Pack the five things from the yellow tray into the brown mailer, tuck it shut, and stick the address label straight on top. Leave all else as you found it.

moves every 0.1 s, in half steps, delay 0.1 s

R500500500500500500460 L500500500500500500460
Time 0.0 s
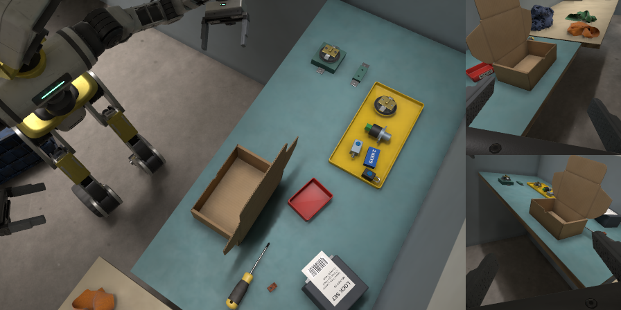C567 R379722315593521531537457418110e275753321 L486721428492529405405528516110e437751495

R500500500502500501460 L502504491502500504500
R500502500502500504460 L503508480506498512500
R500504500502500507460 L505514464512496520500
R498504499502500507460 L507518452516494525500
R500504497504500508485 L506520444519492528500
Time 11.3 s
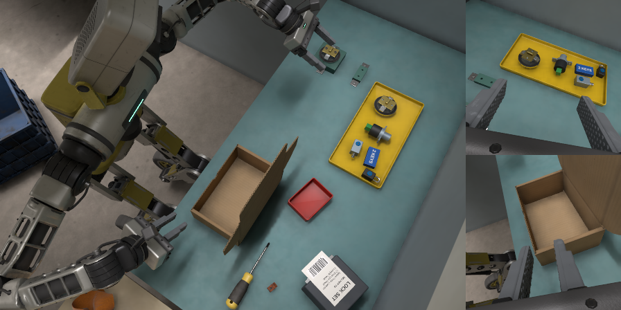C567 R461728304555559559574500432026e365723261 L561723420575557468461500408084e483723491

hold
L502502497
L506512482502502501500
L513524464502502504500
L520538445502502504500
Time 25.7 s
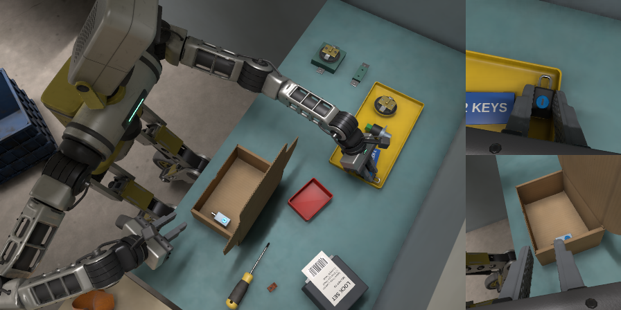C567 R461728304555559559574500432026e365723261 L594770347552578465444500417023e509732411

L457440530502506501500
L436450544503510502500e505524585
L420462551505518504500e500528588
L408476553506522505500
L403484554508524506500
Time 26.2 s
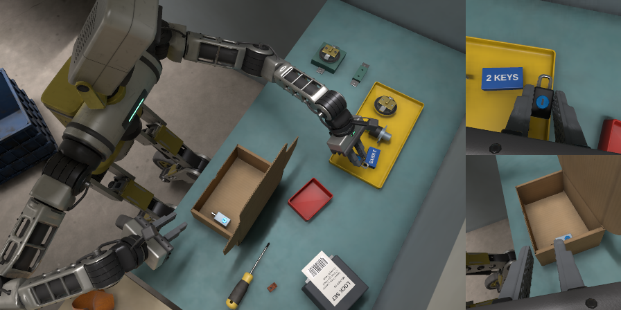C567 R461728304555559560574500432026e365723261 L581757356548579462437501422023e511736430

L399486548509524507500
L395486540508524506500
L391486529508524506500
L390482518508526506500
L388478504508526506500
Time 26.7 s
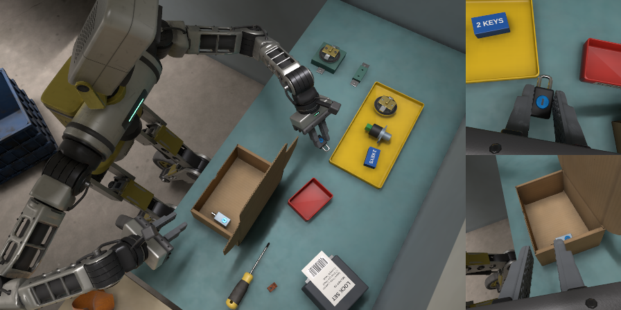C567 R461728304555559560574500432026e365723261 L554753367536584459422503437023e507739449

L390476488508524506500
L391476474508524506500
L395478459508524506500
L398480449508524506500
L403482442508524506500e519472439
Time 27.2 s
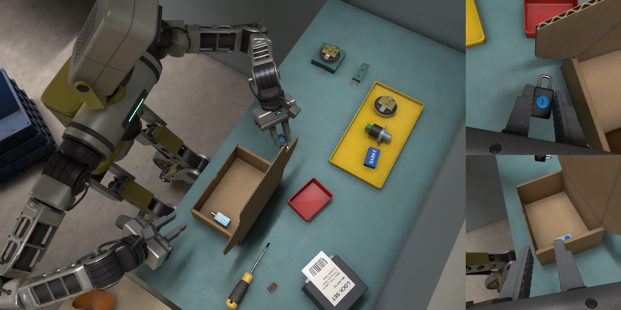C567 R461728304555559559574500432026e365723261 L525747363523588459410503456023e509737447

L405488439508524506500e518464438
L409494437507524508500e515460435
L420504440505522506500e506478434
L443516456503514502500e500498452
L465524473502506501500
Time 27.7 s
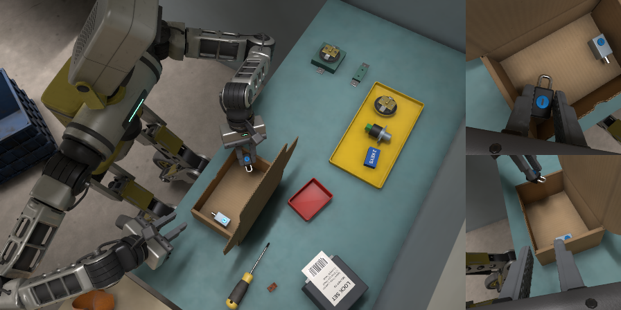C567 R461728304555559559574500432026e365723261 L501745347509592461403500477023e512729430

L486516489
hold
hold
L500520500
L500542500
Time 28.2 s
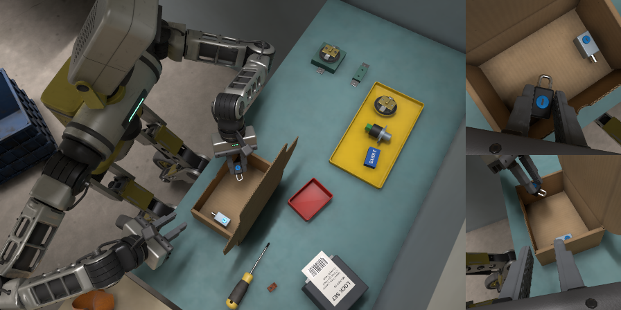C567 R461728304555559559574500432026e365722261 L496748344508592462402500480023e512730426

L500562500
L499570502
L499564502
L499550502
L500536500
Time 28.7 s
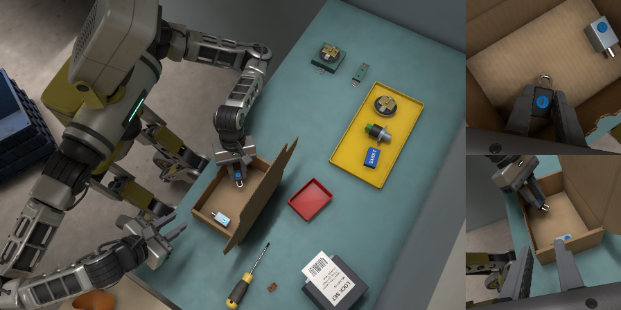C567 R461728304555559559574500432026e365723261 L496764344508592462402500479023e510739430

L500526500
L502514501
hold
L500500500
hold
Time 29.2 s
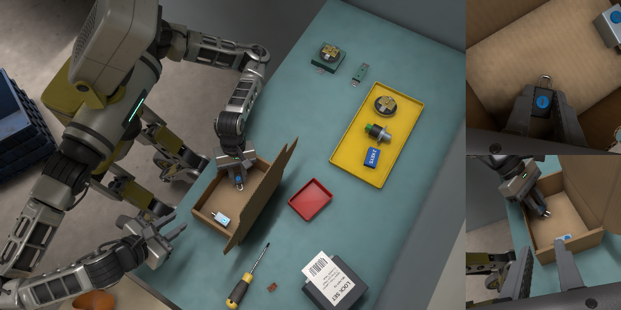C567 R461728304555559559574500432026e365723261 L496770344508592462402500480023e509742431

L500500500500500500516
hold
hold
hold
L500496500
L500476500
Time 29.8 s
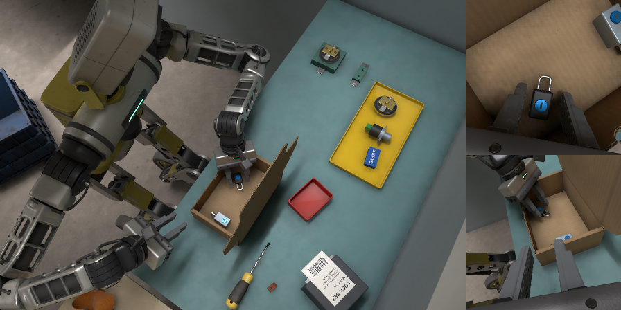C567 R461728304555559559574500432026e365722261 L496770344508592462402500480039e509742431

L500452500
L502430501
L506418505
L530424520500498500500
L555440537498494499500
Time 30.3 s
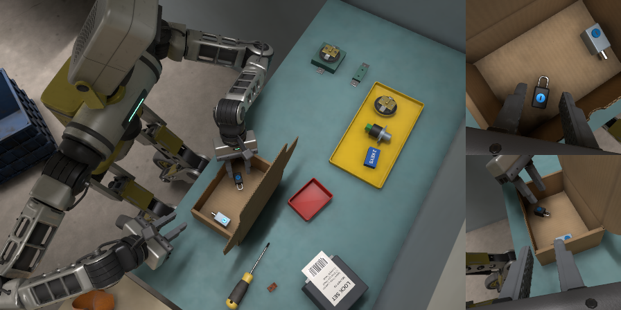C567 R461728304555559559574500432026e365722261 L497754345508592462402500479039e511735429

L576466552495482496500
L587490557493472492500
L590506557493466492500
L590510557493466492500
L591514556495466491500
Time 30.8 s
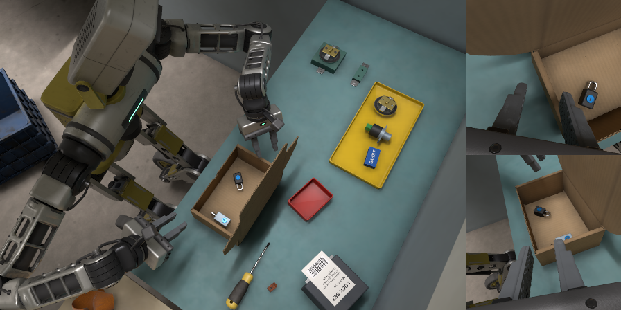C567 R461728304555559559574500432026e365723261 L519748359521589460409503459039e511731444

L594514555493466489500
L592512554492466491500
L595510554493464492500
L595508551493464492500
L595504551495466491500
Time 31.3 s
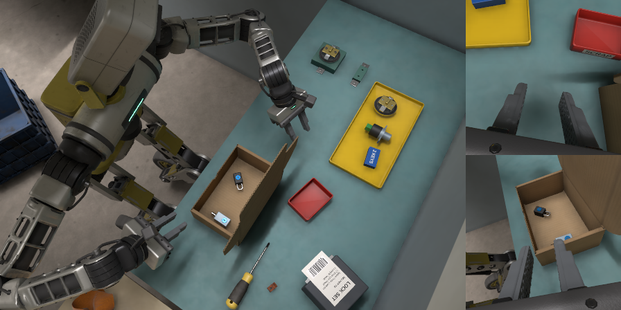C567 R461728304555559559574500432026e365723261 L544751374540585465427506431039e507732457

L595502551493466489500
L596500549492466491500
L595500551492466491500
L595498554495466491500
L594498555495466491500
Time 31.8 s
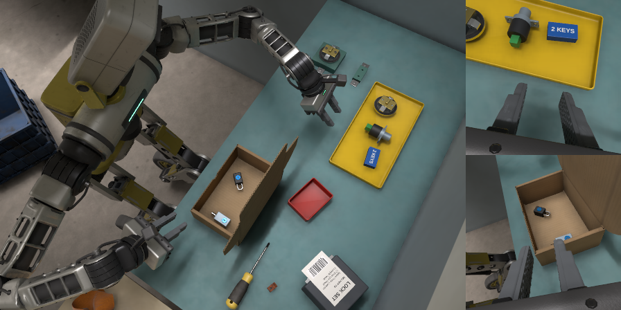C567 R461728304555559559574500432026e365723261 L570752388556579475453505412039e505732461

L592498554492466491500
L592502554492466491500
L591506553493466489500
L588512550495468491500
L582518544495472494500
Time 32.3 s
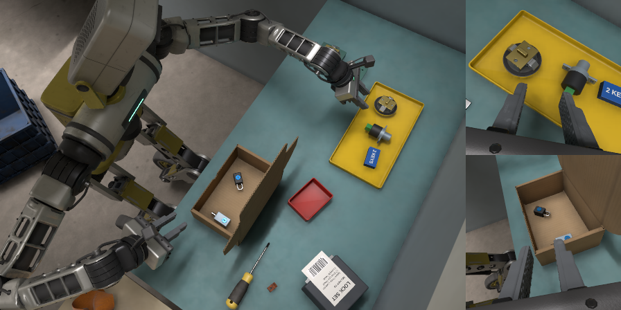C567 R461728304555559559574500432026e365723261 L595753402568573490483502401039e507732457

L565524530496482495500
L543526516
L522518504
hold
hold
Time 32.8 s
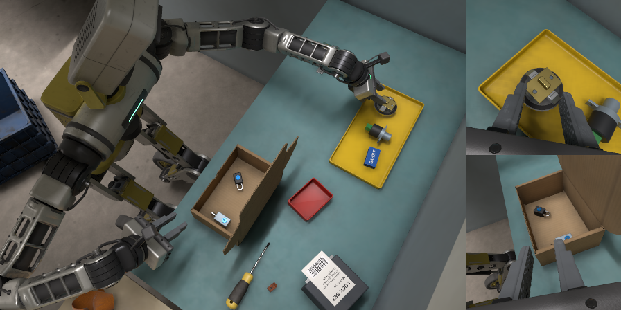C567 R461728304555559559574500432026e365723261 L608758408571571496494500400039e509732449

hold
L500500500500500500540
L500500500500500500540
L500500500500500500540
L500500500500500500524
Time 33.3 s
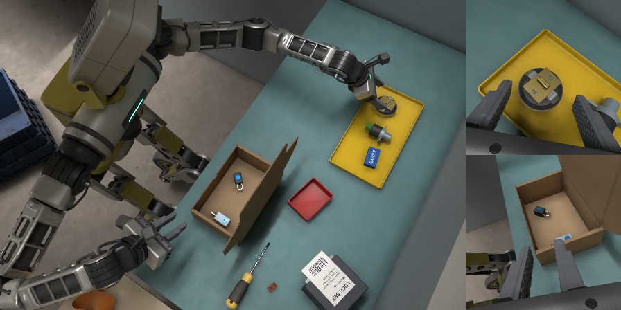C567 R461728304555559559574500432026e365722261 L608758408571571496494500400081e509732449

hold
hold
L501502498
L512518497
L525534497
L532548497
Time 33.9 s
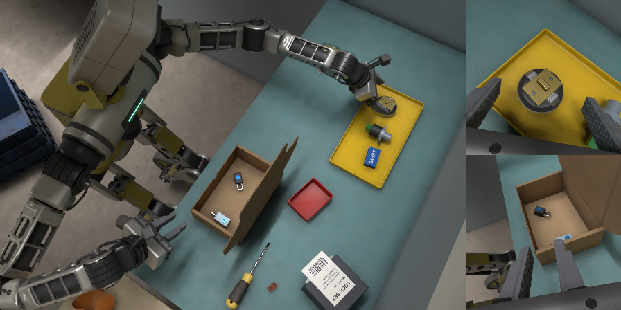C567 R461728304555559559574500432026e365722261 L610761408571571496494500400096e510732448

L532550497
L522546497
L515536497
L507522501
hold
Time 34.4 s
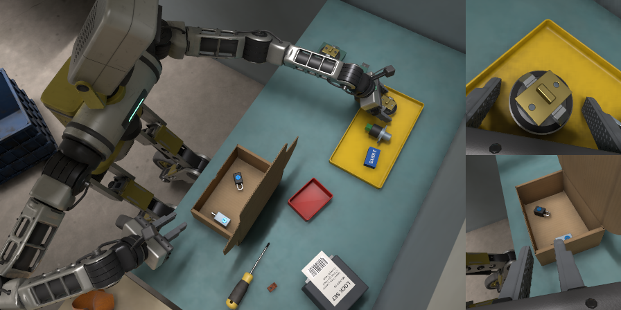C567 R461728304555559559574500432026e365722261 L616772407571571496494500400096e511734439

hold
hold
L500500500500500500460
L500500500500500500460
L500500500500500500460
L500500500500500500490
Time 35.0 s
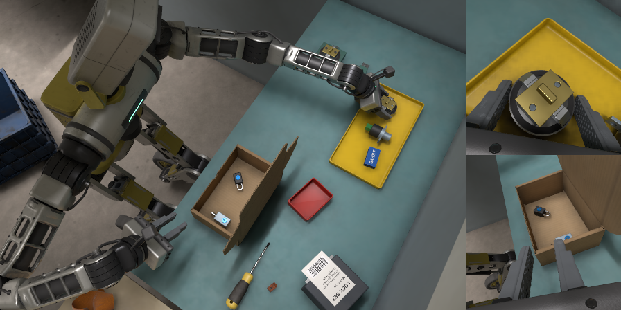C567 R461728304555559559574500432026e365723261 L616773407571570496494500400070e511734438

L500496500500500500490
L496476499500500500490
L488452499
L468428498500502500500
L448418495
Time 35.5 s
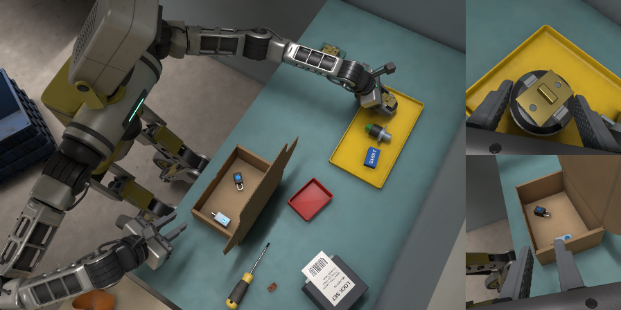C567 R461728304555559559574500432026e365723261 L614766407571571496494500400070e511733441

L430420489500506503500
L422430480500510503500
L414444474501512506500
L406456470501514506500
L402468467502514504500
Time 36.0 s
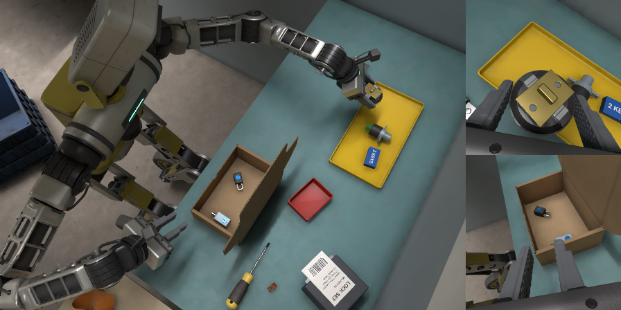C567 R461728304555559560574500432026e365722261 L594748403568573491486501401070e508730455

L400478466502512504500
L400488463501512506500
L399492460501512506500
L399498457501512506500
L399500457501514506500
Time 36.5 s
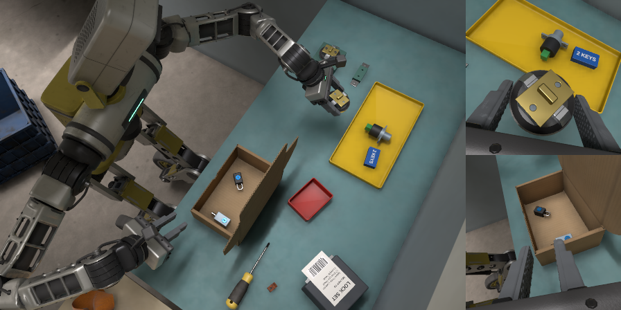C567 R461728304555559559574500432026e365722261 L567743393564575484475501403070e505730462

L399504454501514506500
L401504451502512504500
L403506445502512504500
L406506442501514506500
L408506439501514506500e518504451
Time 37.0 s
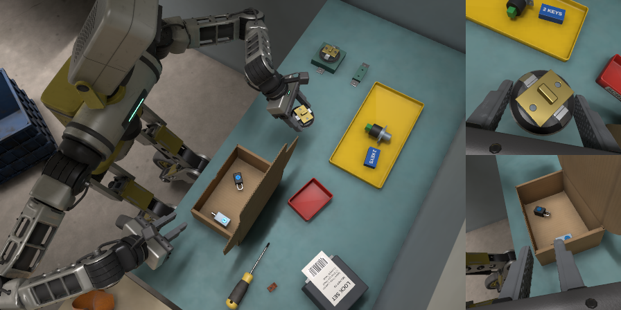C567 R461728304555559559574500432026e365722261 L541745380559578478464502407070e506732459

L413504433501512506500e523484444
L419502425500512503500e526458437
L427500418500514503500e524450430
L437500411501514506500e520452422
L448500407501512506500e513460414
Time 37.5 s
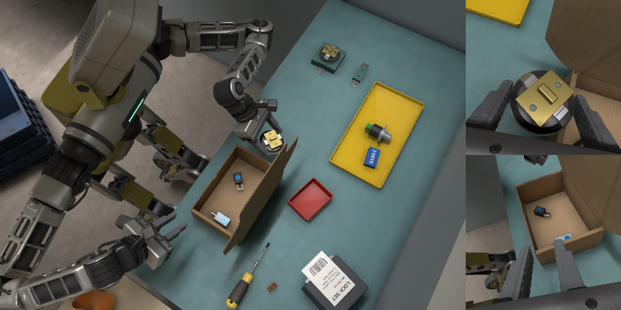C567 R461728304555559559574500432026e365723261 L519746361553580472453501412070e512726443

L461502404502512504500e504478407
L471506407500512503500e496494414
L482518428e493506437
L493524457499504502500
L499516482
